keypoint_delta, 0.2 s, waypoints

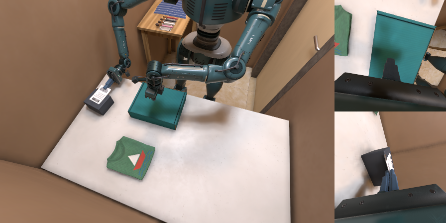R -406 751 599, -48 12 -87, -5 -99 -11, 0. L -97 668 458, -13 99 6, 33 -1 94, 0. Base. Camera 832, -4 87 49, 100 4 0

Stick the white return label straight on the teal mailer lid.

R502495505500496499500505500 L500500500 B500500500
